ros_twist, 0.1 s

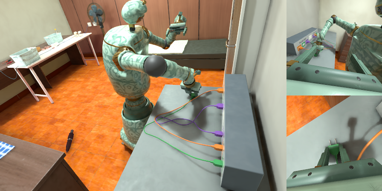R 479 -173 816, 18 36 -92, 89 -45 0, 31. L 367 129 1120, -14 -97 -19, -99 15 0, 110. Base. Camera 456 -1057 1465, -28 77 -57, 96 21 -18

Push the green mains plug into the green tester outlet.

right_twist: {linear: {x: 0.008, y: -0.008, z: 0.086}, angular: {x: 0.00, y: 0.02, z: -0.18}}
right_gripper: {position: 0.000}
left_twist: {linear: {x: 0.000, y: 0.000, z: 0.000}, angular: {x: 0.00, y: 0.00, z: 0.00}}
left_gripper: {position: 0.110}
cmd_vel: {linear: {x: 0.000, y: 0.000}, angular: {z: 0.00}}
